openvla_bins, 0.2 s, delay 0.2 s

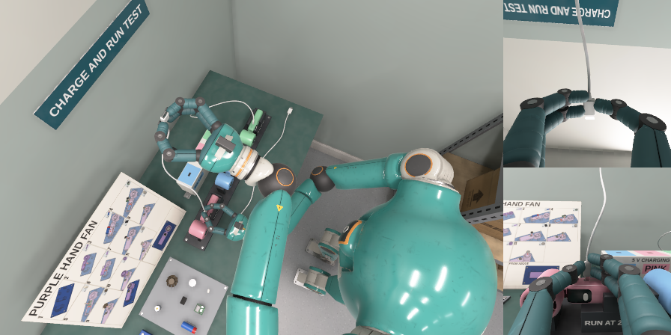R -149 148 906, -89 -44 6, 44 -86 25, 3, tips 0 -11 145, 12 9 147, -12 10 147. L -153 -90 473, -85 -50 -14, -44 84 -31, 8, tips 0 17 129, 12 -6 130, -12 -10 131. Base. Camera 1012, 1 -35 -94

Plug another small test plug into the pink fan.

129 126 120 128 128 128 0 128 128 128 128 128 128 128 128 128 128 128 128 128 128 128 0 128 128 128 128 128 128 128 128 128 128 128 128
